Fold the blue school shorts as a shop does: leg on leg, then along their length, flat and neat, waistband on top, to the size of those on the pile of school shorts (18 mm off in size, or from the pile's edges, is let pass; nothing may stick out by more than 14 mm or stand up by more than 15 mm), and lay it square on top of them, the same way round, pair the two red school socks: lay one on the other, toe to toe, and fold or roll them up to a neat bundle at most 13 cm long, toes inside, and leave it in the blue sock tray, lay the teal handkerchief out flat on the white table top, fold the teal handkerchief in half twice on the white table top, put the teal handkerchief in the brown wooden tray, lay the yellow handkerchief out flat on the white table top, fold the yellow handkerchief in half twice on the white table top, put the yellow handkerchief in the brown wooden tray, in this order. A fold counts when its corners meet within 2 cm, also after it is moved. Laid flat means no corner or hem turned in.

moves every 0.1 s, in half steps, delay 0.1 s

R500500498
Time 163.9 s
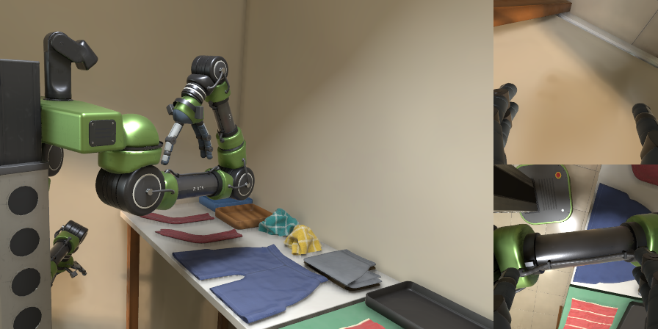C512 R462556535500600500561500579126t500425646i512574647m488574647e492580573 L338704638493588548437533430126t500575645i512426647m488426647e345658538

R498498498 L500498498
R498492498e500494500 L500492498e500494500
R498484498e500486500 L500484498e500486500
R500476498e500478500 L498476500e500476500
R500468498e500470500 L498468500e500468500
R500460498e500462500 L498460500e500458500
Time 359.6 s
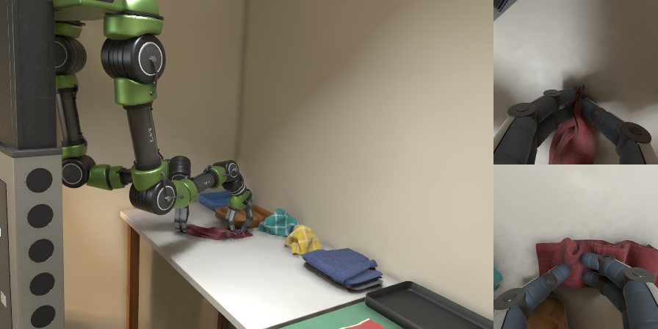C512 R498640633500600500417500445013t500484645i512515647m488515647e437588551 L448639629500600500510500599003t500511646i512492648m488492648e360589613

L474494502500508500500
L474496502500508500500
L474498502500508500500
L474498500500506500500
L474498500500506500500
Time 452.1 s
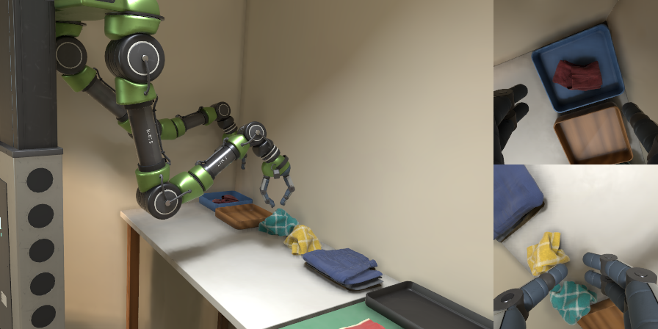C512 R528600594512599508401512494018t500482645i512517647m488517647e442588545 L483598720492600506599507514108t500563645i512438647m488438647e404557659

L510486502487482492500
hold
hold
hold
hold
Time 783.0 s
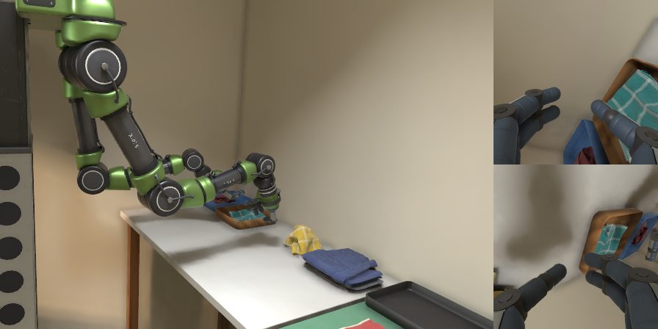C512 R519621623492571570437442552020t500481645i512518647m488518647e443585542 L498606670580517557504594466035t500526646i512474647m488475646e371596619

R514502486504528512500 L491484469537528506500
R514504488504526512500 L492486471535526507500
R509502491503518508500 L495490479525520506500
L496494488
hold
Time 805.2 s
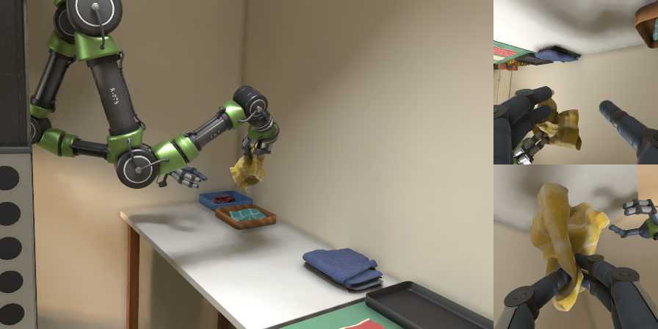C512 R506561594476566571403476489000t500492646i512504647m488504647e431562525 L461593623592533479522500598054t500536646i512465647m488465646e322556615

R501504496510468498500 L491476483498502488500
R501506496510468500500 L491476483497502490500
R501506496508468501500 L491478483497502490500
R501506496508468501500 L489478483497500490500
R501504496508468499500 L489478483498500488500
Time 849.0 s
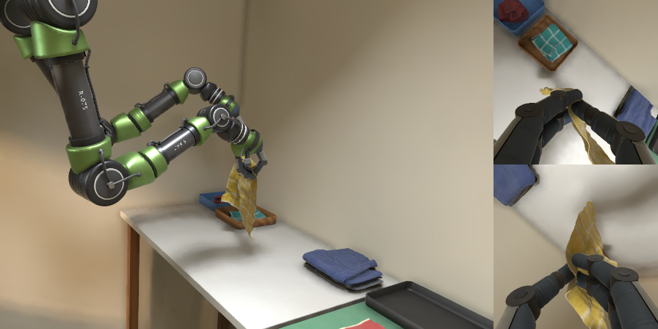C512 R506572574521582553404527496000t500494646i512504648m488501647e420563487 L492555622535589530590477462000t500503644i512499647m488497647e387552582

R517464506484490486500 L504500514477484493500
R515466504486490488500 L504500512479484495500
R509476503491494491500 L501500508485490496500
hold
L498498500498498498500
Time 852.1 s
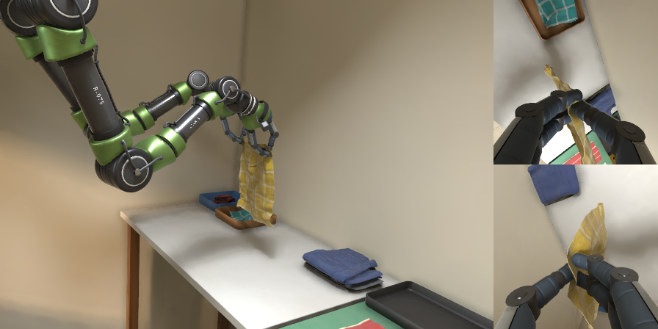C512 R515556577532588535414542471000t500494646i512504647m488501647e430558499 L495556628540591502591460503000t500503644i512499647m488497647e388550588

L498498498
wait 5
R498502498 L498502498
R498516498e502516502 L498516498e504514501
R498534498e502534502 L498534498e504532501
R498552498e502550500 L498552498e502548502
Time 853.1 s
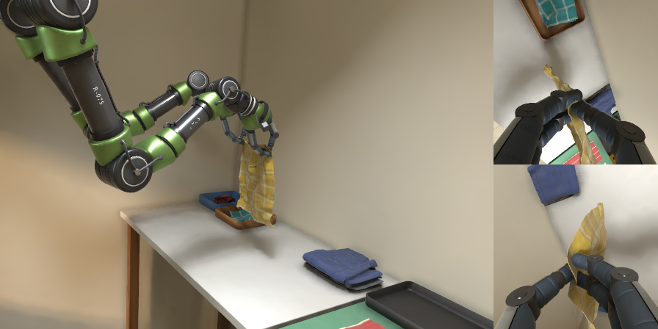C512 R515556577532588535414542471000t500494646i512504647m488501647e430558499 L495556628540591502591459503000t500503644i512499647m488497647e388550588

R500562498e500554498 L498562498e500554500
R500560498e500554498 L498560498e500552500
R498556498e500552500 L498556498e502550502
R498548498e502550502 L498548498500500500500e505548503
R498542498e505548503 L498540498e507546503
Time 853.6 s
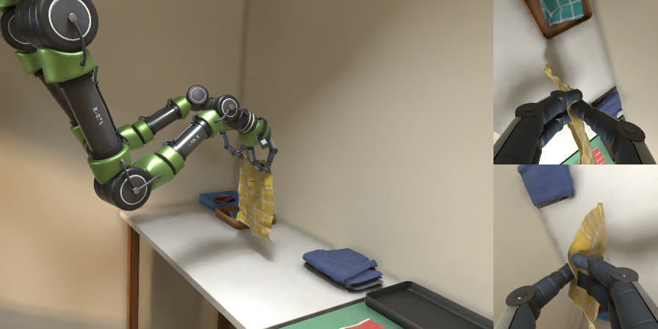C512 R515569577532588535414542471000t500494646i512504647m488501647e430569498 L495569628540592502591460503000t500503644i512499647m488497647e387562588

R498528498e507540507 L498526498e509538505
hold
hold
hold
R498498498 L498500498
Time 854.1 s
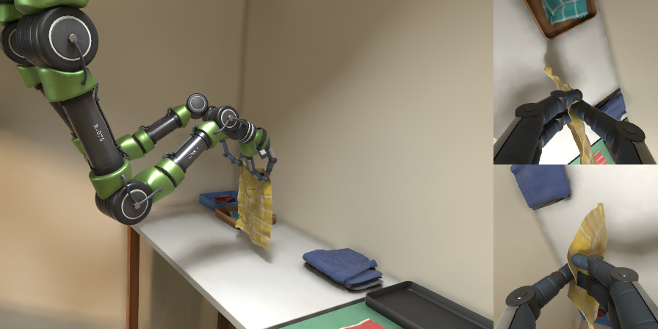C512 R515575577532588535414542471000t500494646i512504647m488501647e430577499 L495575628540592502592460503000t500503644i512499647m488497647e388569588

hold
hold
hold
hold
R504498499 L505496503
R512496502 L511496508
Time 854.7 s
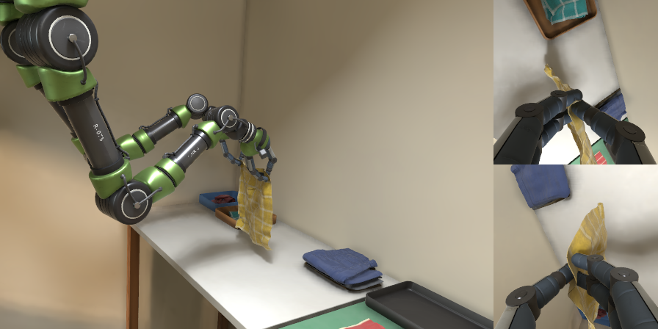C512 R515575577532588535414542471000t500494646i512504647m488501647e430577499 L495575628540592502592460503000t500503644i512499647m488497647e388569588

R525496506 L522496515
R534496509 L531498518
R540498512 L538498521
R540498512 L537500519500500498500
R536506513502498498500 L537504517501500496500
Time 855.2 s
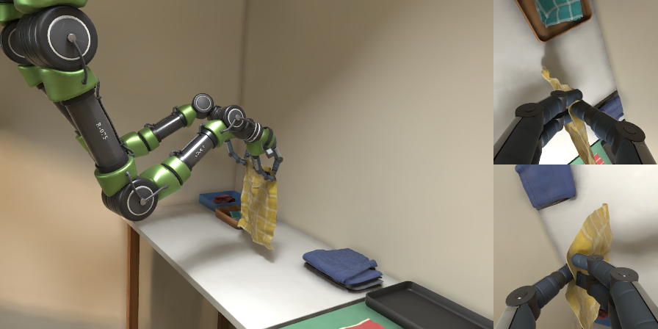C512 R521574579532588535414542471000t500494646i512504647m488501647e434575501 L500575631540592502592460503000t500503644i512499647m488497647e392566591

R530512510503498495500 L530512512
R515524504503500493500 L515522504501500494500
R500532498503500493500 L498532498503500493500
R485538494503500493500 L485538494503500493500
R478540491503500493500 L478540491503500493500
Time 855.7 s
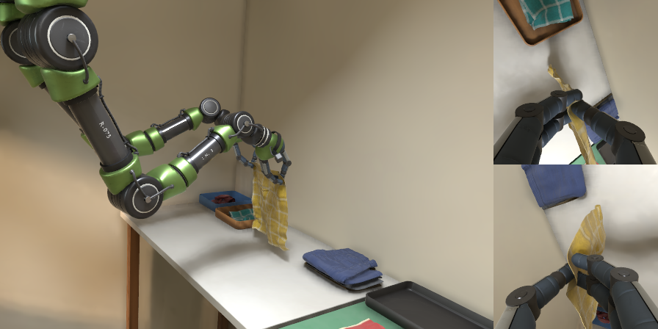C512 R526578581534587536415545472000t500494646i512504647m488501647e436574501 L506578633543590502590457503000t500503644i512499647m488497647e394564592

R476538489503500493500 L476538489503500493500
R474536488503500493500 L472536488503500493500
R470534488501500494500 L470534488501500494500
R468532489501500494500 L468532487501500494500
R468532487501500494500 L468532487
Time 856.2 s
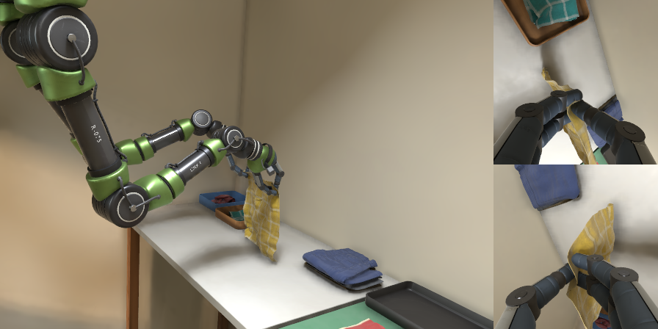C512 R522586579538585538417549472000t500494646i512504647m488501647e429578496 L501586631547588504588453502000t500503644i512499647m488497647e387570588

R468532487503500495500 L468532487501500496500
R468530487503500495500 L468530487501498496500
R468530487501500496500 L468530487501498496500
R468532487501500496500 L468530487503500493500
R468530487501500496500 L468530487
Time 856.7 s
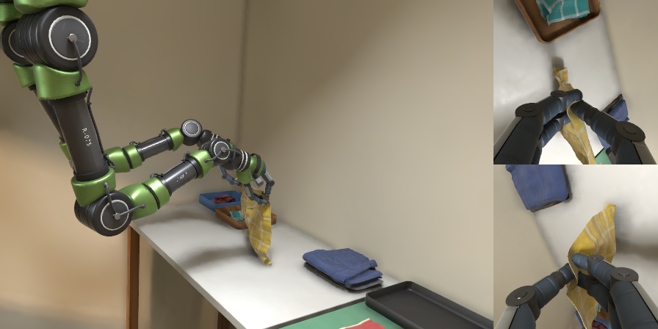C512 R515593576541583539419553473000t500494646i512504647m488501647e421581490 L494593629550587505587450502000t500503644i512499647m488497647e378575584

R468530487503500493500 L468532487503500493500
R467530485 L468530487
R467532485503500493500 L467532485501500496500
R468530487 L468528487501500494500
R468532487501500496500 L468530487501500494500
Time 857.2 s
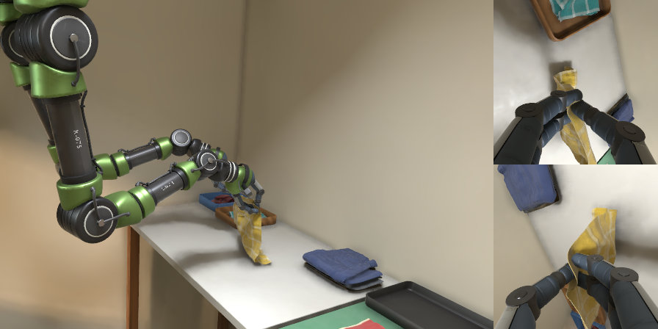C512 R509600574544580540421556474000t500494646i512504647m488501647e414583483 L488600626553585507585447501000t500503644i512499647m488497647e370579579

R468530487501500496500 L466530487501500494500
R465530485501500496500 L467530485503500495500
R465530485501500496500 L467530485503500495500
R468530487503500495500 L467530485503500495500
R468530487503500495500 L468530487501500496500
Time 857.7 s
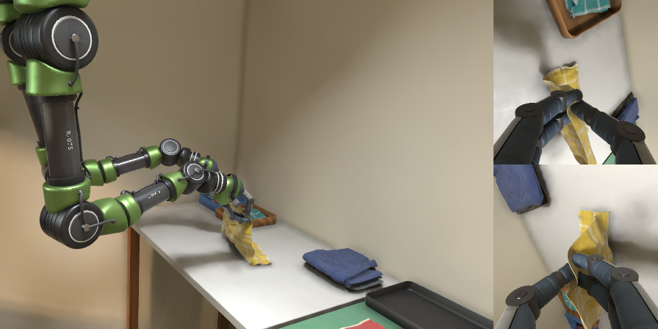C512 R502607571547578541423559475000t500494646i512504647m488501647e408584477 L481607623556582508583444500000t500503643i512499647m488497647e361582575

R468530487503500493500 L468530487501500496500
R468530487 L468532487501500494500
R468532487501500494500 L468530487501500494500
R468532487 L466530487501500494500
R468532487501500496500 L466530487503500495500
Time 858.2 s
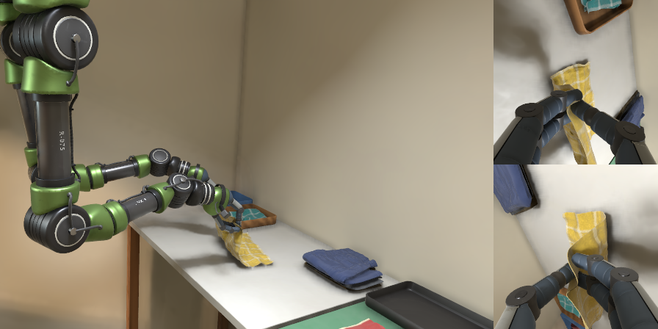C512 R495613568550576542425562476000t500494646i512504647m488501647e404584470 L474614621559580509580441499000t500503643i512499647m488497647e354583570

R467530485501500496500 L468530487503500495500
R468530487503500495500 L468532487503500495500
R468532487503500493500 L470530486501500496500
R468530487 L468532487501500494500
R468530487501500494500 L468530487501500494500
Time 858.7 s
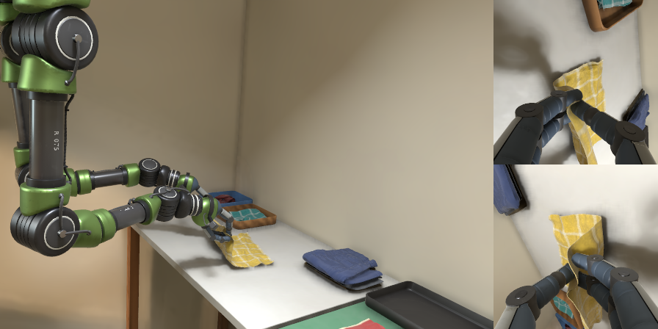C512 R489620566552573544428565477000t500494646i512504647m488501647e400584465 L468620618562578510578438498000t500503643i512499647m488497647e347584566

R468530487501500496500 L466532487503500493500
R468532487503500493500 L467530485503500493500
R465530485503500493500 L467530485503500493500
R465530485503500493500 L467528485503500493500
R465528485503500493500 L466528487503500493500
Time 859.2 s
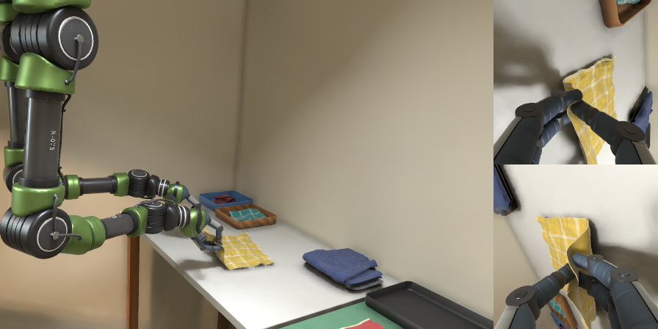C512 R482627563555570545431569478000t500494646i512504647m488501647e398583460 L461627615565575512575434497000t500503643i512499647m488497647e340584562

R466528487503500493500 L466528487503500493500
R466528487503500493500 L465528485503500493500
R466528487503500491500 L465528485503500491500
R465528485503500491500 L463528485503500491500
R465526485503498491500 L466526487503500491500
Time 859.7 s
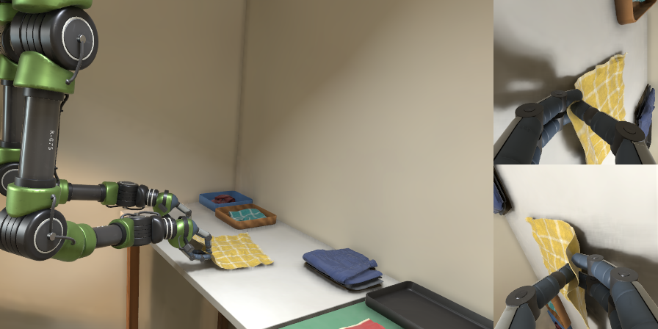C512 R475633560559566546434572480000t500494646i512504647m488501647e398583456 L454633612569571513572431495000t500503643i512499647m488497647e335584558

R470522486503498493500 L470522486503500491500
R476518489503500493500 L476516489
L485510494501500496500
R493504497
hold
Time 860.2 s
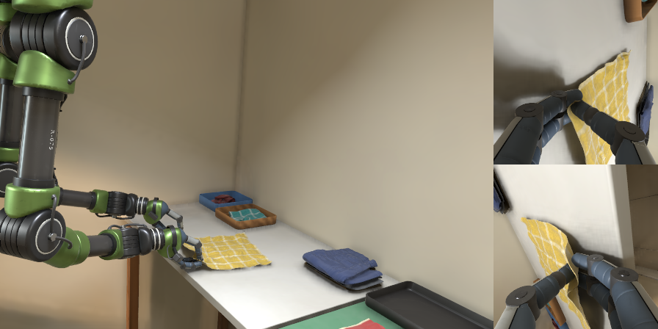C512 R469638558562562548438576481000t500494646i512504647m488502647e398582453 L448638610572567514569427494000t500503643i512499647m488497647e331583555

hold
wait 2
R498496498t500521488i500482490m500484491 L498496498t500481489i500517490m500519489
R498494498t500507494i500495495m500498496 L498494498t500495496i500503496m500505495
R498494498t500492499i500510499m500513500 L498492498t500512501i500487499m500490499
R498494498t500486500i500514499m500517500 Lt500518502i500482500m500486499
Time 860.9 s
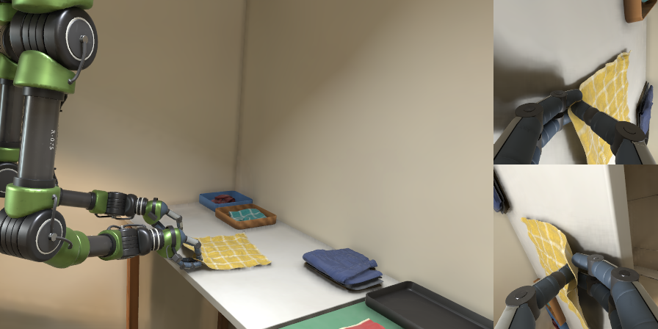C512 R469638558562562548438576481000t500494645i512505647m488502646e398582453 L448638610573567514568427494000t500503643i512498646m488496647e331583554

R497494496t500484502i500516501m500518501 L496494499t500520503i500481501m500485500
R495496495t500491501i500509500m500510500 L493496497t500510502i500490501m500490501
R489496492i500503500m500503500 L485496496t500503501i500497501m500496501
R482498487 L479498493t500499500
R477498483t500501500 L471498492
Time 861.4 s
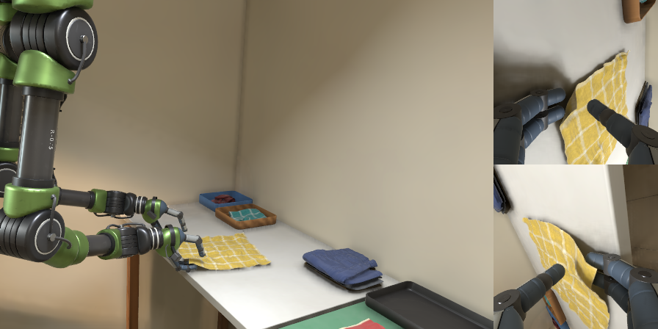C512 R468637557562562547438576481024t500479645i512520646m488520646e398582452 L447637610573567514568427494025t500522646i512480646m488480647e330583554

R475498480 L468498491
R472498478 L467498493
R472496478 L467496493
R473490482 L469490493
R477486483 L473486494
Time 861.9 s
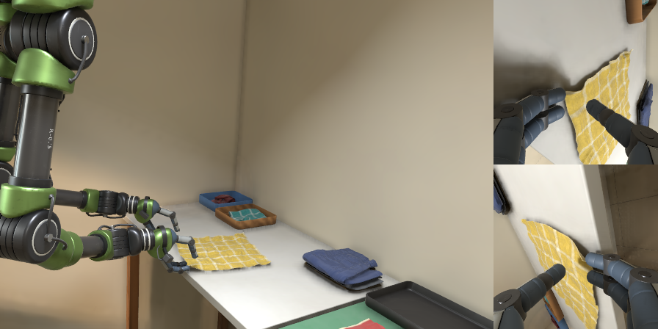C512 R463636553562562548438576481023t500480645i512520646m488520646e398581447 L441637609573567514568427494024t500521645i512480647m488480647e326582550

R482480487 L477480495
R488476490 L483476496
R491482493
L496490499
hold
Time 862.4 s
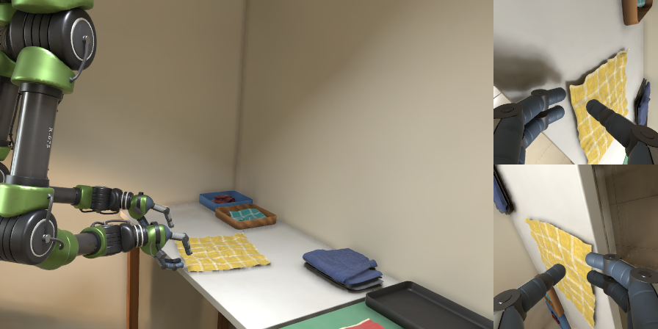C512 R459633550562562548438576481023t500480645i512520646m488520646e399579442 L436633608573567514568427494024t500521645i512480647m488480647e323580546

R500498500
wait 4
L500500500
hold
hold
Rt500498500i500501500m500501500 L500490500512502500500t500501500i500499500m500499500
L502482500525504502500
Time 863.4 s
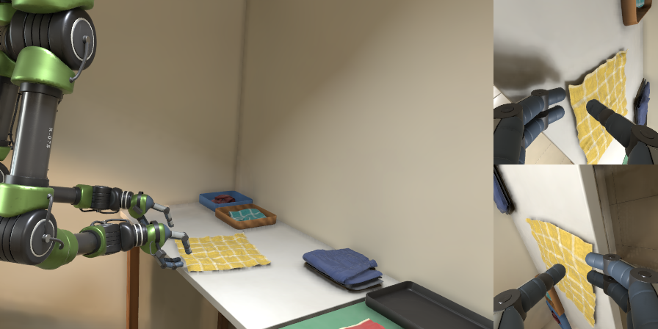C512 R459632550562562547438576481023t500480645i512520646m488520646e399579442 L436633608573567514568427494024t500521645i512480647m488480647e323580546

L502478498537506504500
Rm500501500 L503478495546510507500
L503482495552512510500
L506484497558516511500
L508484497565520512500
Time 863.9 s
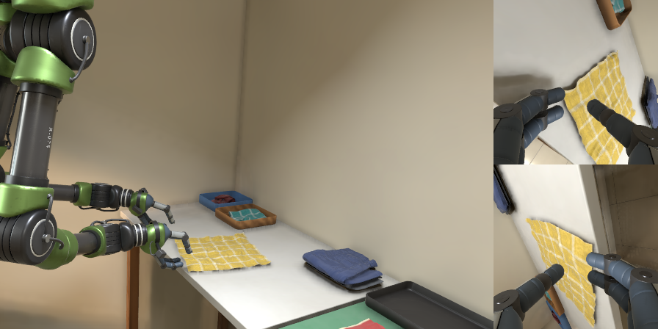C512 R459632550562562548438576481026t500478645i512520646m488521646e399579442 L437629608571564528570434472025t500522645i512479647m488479647e320580545

L508486497571522512500
L508486497575526513500
L510488497579528512500
L510490498583532514500
L512492498587536513500
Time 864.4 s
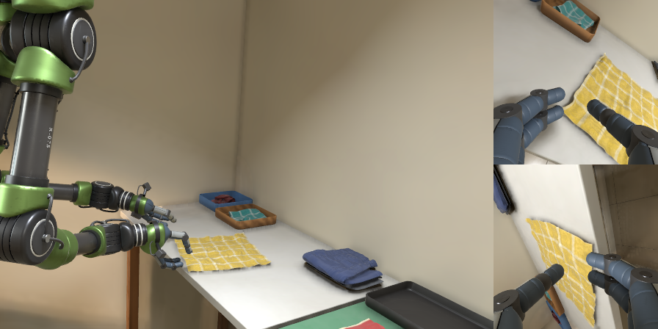C512 R459632550562562548438576481026t500478645i512520646m488521646e399579442 L439625608572551547567466434025t500522645i512479647m488479647e318579547

L512492500591538514500
L512494502595540514500
L512494502597544514500
L512494502597548514500
L512496502597550514500
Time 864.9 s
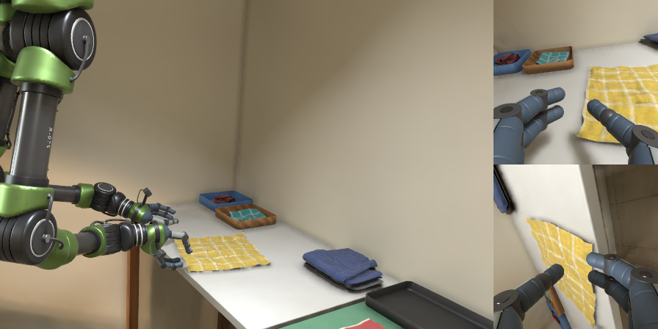C512 R459632550562562547438576481026t500478645i512520646m488521646e399579442 L442623608583523551545527415025t500522645i512479647m488479647e320580548

L515496504599552513500
L515496504599554513500
L515496504595554512500
L509496503566538510500
L504498501
